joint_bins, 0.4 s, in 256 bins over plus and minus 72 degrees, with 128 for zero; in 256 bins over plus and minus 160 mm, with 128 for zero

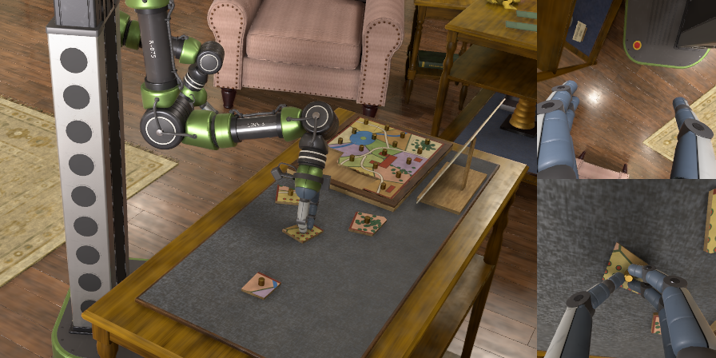R joints 8 -2 106 -42 -104 -96, 430 -339 826, 0 0 -100, 22 98 0, 3, tips 0 -11 146, 12 11 146, -12 8 146. L joints 0 -46 122 0 -107 0, 128 221 739, 16 0 -99, -99 0 -16, 126, tips 0 75 145, 12 -74 147, -12 -74 147. Torso joints 634. Base. Camera 345 -1796 1826, 0 85 -52, 100 4 6

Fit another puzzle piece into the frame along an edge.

127 128 139 125 120 126 1 128 128 128 128 128 128 128 128 128 128 128 128 128 128 128 255 128 128 128 128 128 128 128 128 128 128 128 128 128
